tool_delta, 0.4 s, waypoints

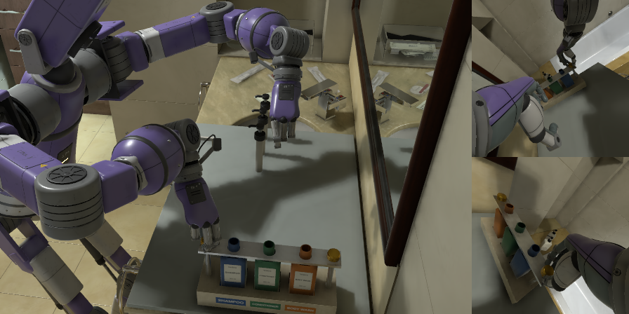R -64 743 700, -1 100 0, 38 0 -92, 19, tips 15 29 124, 24 63 125, 6 62 125, -10 43 56. L 95 644 921, 0 100 1, 9 -1 100, 32, tips 16 -15 109, 16 -79 109, 6 -44 74, -10 -40 66. Base. Camera 921, 0 60 80, 100 0 0

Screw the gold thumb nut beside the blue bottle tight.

R500500496500500486503t500498500i500502500m500502500r500499500 L500500500500500500501t500500500i500500500m500500500r500500499 B500500500
